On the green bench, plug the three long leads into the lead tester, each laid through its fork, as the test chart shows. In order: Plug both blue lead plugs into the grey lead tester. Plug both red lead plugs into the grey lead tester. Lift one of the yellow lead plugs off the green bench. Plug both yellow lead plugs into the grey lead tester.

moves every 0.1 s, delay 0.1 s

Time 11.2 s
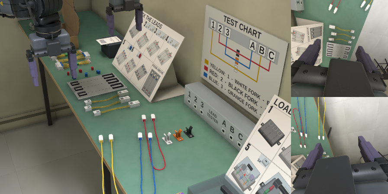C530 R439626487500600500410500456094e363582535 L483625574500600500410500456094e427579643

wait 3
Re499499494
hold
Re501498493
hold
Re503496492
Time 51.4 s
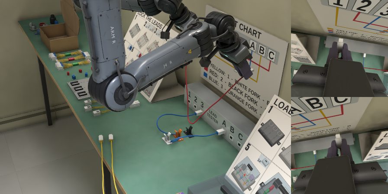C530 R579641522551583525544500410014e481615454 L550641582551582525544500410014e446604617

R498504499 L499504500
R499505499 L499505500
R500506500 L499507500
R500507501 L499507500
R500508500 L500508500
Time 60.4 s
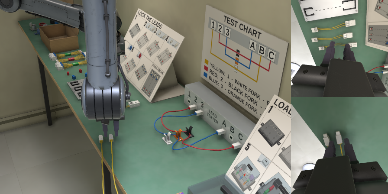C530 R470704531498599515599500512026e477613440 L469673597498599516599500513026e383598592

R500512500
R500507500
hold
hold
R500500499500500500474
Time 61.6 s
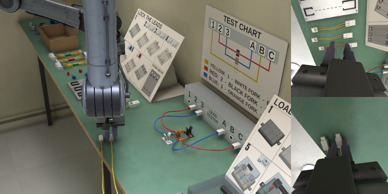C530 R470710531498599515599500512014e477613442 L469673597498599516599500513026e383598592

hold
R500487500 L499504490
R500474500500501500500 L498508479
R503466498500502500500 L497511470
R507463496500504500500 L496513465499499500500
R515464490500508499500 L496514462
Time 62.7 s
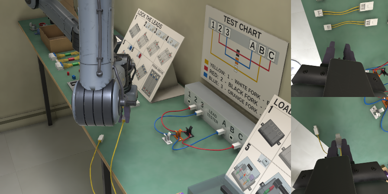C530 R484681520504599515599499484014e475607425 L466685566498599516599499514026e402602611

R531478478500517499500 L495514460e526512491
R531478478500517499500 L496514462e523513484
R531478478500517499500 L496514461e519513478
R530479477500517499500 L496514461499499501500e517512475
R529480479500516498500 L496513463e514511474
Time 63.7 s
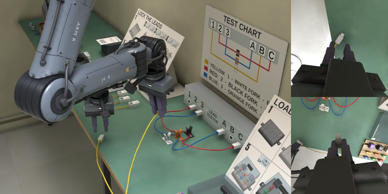C530 R512661499513598511576497436014e450601421 L461698530497599515599500515026e421613592

hold
hold
hold
hold
hold
L500502501500504500500
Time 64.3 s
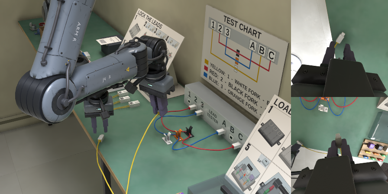C530 R512661499514598511576496435014e450601421 L461699529498599515599500515026e421613592

L500504502500509500500
L500505503500514500500
L500506503500516500500
L499507502500517500500
L499508502500516500500
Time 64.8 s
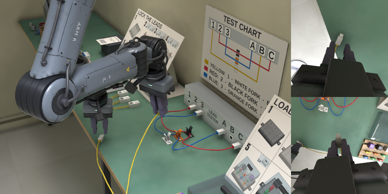C530 R512661499514598511576496435014e450601421 L462701530500599515600500496026e422613594

L500511502500512500500
L500515502499508500500
L499516500499504500500
L499515500
L500508500
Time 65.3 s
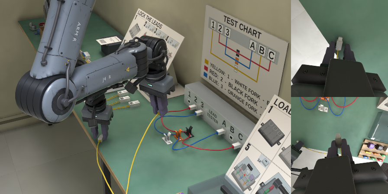C530 R512661499514598511576496435014e450601421 L461708531503599514597500476026e422613594

L500502500
hold
L500500500500500500474
hold
hold
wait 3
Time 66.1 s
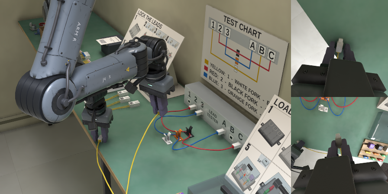C530 R512661499514598511576496435014e450601421 L461710531503599514597500477026e422613592

hold
hold
hold
hold
R504496503501502499500 L501487500500501500500
R509491506503504497500 L503474501
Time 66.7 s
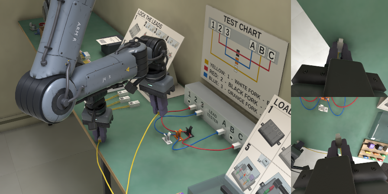C530 R512661499514598511576496435014e450601421 L461709531503599514597500476014e422613592

R514487509505505495500 L508466506501504499500
R518484510506507494500 L514462511502508499500
R520481512506508494500 L522461517503511499500
R522480513506509493500 L527461520503513499500
R522479513506509493500 L528461521503514498500
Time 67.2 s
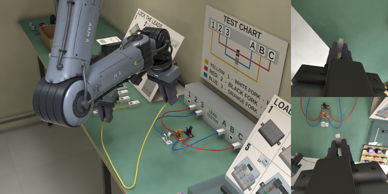C530 R521653505526595517567496425014e460601417 L469689536508598516593498463014e430611604

R522479512506509493500 L528461521502514498500
R520480514506509493500 L528461522503514498500e508488523
R522480513506509492500 L530462521504513497500e508489520
R523479512506508492500 L535463521505512496500e515489517
R522481510505508493500 L535465522507511496500e521489514
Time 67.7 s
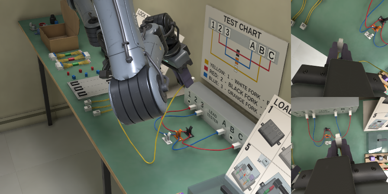C530 R534641511543588521552495414014e497595410 L485668548517597518580497440014e438605618

R523487506504507495500 L535466522509510494500e524488514
R525493503503504496500 L536467521509509493500e524488514
R521498501503502498500 L536467521508509493500e523487513
R521500498 L537467521508509493500e521485513
R519502496501500500500 L537467521508509492500e518484513
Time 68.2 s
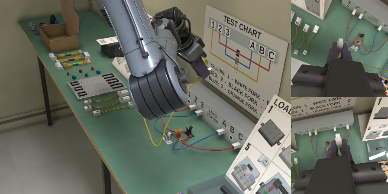C530 R546637513551583523544498410014e506593412 L505649559533590528567498426014e449598626

R519502496501500500500 L536469520508509492500
R518503495501500500500 L534478518506511494500
R518502495 L531488516503512496500
R513504496 L524499513501511498500
R510503499500500500500 L518505510501510499500
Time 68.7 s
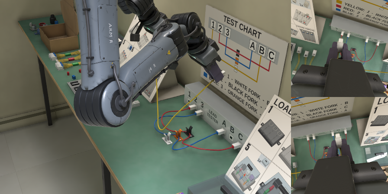C530 R555638511551583524544499410014e478606423 L522637568547583529553500415014e453592632

R508502500 L513506507500506499500
R505502501 L509504505
R504502501 L507503503500501500500
R504501502 L506502502
R502501502
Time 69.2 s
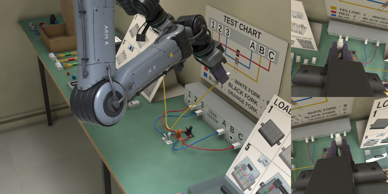C530 R559639511551583524544499410014e475609428 L530639572551583525544500410014e448594631

L500501501
hold
hold
hold
hold
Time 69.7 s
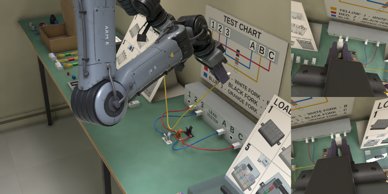C530 R559640512551583524544499410014e476609428 L530640573551583525544500410014e447594631

hold
hold
hold
hold
hold
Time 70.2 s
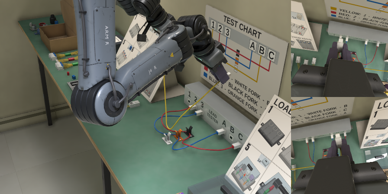C530 R559640512551583524544499410014e476609428 L530640572551583525544500410014e447594631

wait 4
R501501498 L501501498
R501503497 L501502496
R501503496 L501503496
R501503496 L501503497
R501503496 L501503497
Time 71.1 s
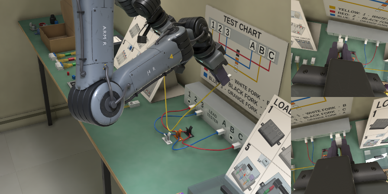C530 R560641511551583524544500410014e474609429 L530641571551583525544500410014e449594631

R501503496 L501503496
R501503496 L501503496
R501504497 L501504496
R500505498 L500506498
R500507499 L500507499
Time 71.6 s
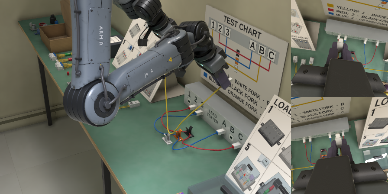C530 R560643509551583524544500410014e472609429 L531643569551583525544500410014e451595630

R500508500 L500508500
R500509500 L500509500
R500509500 L500510500
R500511500 L500511500
R501516500500500501500 L500515501499500501500
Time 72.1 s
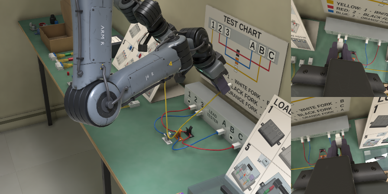C530 R560648508551583524544499410014e473608427 L531648569551583525544500410014e452594630

R503522500499500502500 L500521503499500502500
R506530500497500506500 L502529508497500505500
R510535500496500509500 L505535514496500508500
R511540500495500511500 L502541518495500511500
R512543500494500512500 L503543520494500511500
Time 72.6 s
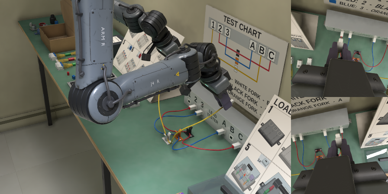C530 R563661509544587521544500410014e473611435 L532661573544587521544500410014e441603621

R512543502494500511500 L503545520494500511500e487518459
R509544505495500511500 L503545518495500511500
R503543511495500510500 L502543513495500511500
R498542517495500509500 L501542508495500509500
R494539519496500508500 L501539504496500507500
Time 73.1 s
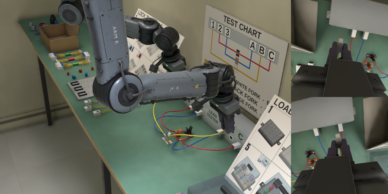C530 R568685511524596512544500410014e484615452 L534685582524596512544500410014e436612600

R493535519497500506500 L502535501497500506500
R493529514498500504500 L503529497498500504500
R495522509499500503500 L503523495499500503500
R497513504 L502513497
R499504502
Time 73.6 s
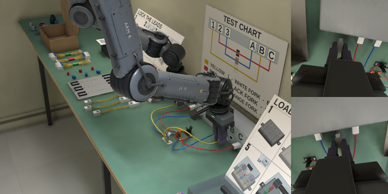C530 R565704520513599507544500410014e494614463 L535704582513599507544500410014e446613594

hold
hold
hold
R506500502 L507500503
R510500505 L513500506
R511499506 L513499506
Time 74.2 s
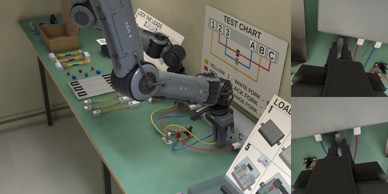C530 R565705520513599507544500410014e495613464 L535705582513599507544500410014e448612593

R508499504 L508499504
R504500502 L504500502
R505500502 L505500502
R507499504 L508499504
R510497505 L511498505
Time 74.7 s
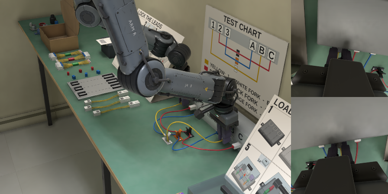C530 R569704522513599507544500410014e498612467 L540704584513599507544500410014e453611593

R512497506 L513497506
R515496507 L515496507
R516496508 L516496508
R517495509 L518495508
R514495507
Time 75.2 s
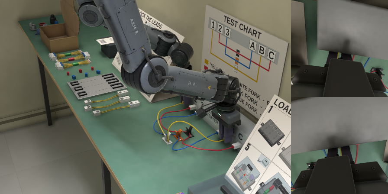C530 R570704523512599506544500410014e501611469 L541704585511599506544501410014e456611592

L514496506
R510497505 L510497504
R505499503 L506499502
R502500501 L502500501
R499500499 L499501499
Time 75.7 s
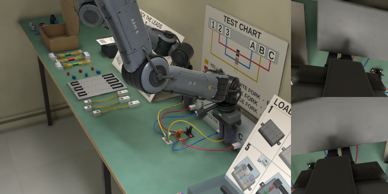C530 R571704523512599506544500410014e501611469 L542704585512599506544501410014e455611592

R499500499
hold
hold
R499500500500500500512 L499501500499500500512
L500501500
L500501500500500500500
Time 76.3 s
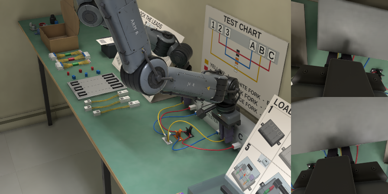C530 R571704523513599507544500410014e500612468 L542704585513599506544500410014e454611593

hold
L500500500
hold
hold
R500501500
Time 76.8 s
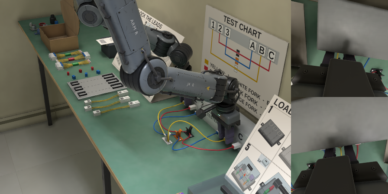C530 R570704523513599507544500410026e499612467 L542705585514599506544500410026e454611593

hold
hold
hold
R500486500 L500487500
R500472500 L500472500
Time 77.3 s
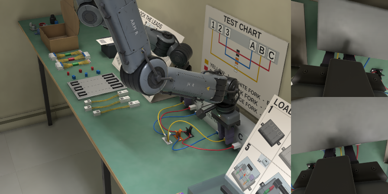C530 R570705523513599507544500410026e499612468 L542705585513599506544500410026e454611593

R498465498 L497464500
R496461496500500500524 L493460499500500500524
R490459490 L486459497
R485460485 L478460495
R481463481 L471462494
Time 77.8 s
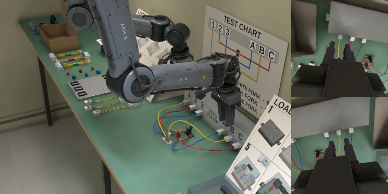C530 R567683520514599507544500410026e491614463 L537683584514599506544499410027e444614591

R480465480 L470465495
R482472483 L475473496
R488481488 L483481497
R495490493 L492490499
hold
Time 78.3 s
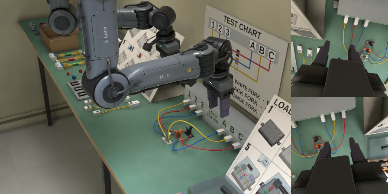C530 R559668512514599507544500410050e476615460 L525668582514599506544499410050e429615583

L500500500
hold
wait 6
R499500500
hold
hold
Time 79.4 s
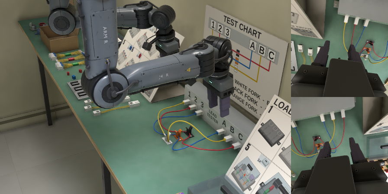C530 R559668511513599507544500410050e475615460 L524668582514599506544500410050e428615582

hold
hold
hold
hold
hold
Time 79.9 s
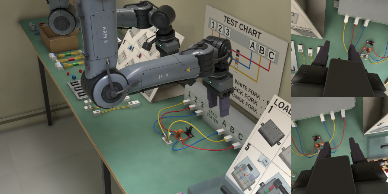C530 R558668511513599507544500410050e475615460 L524668582514599506544500410050e428615582

done
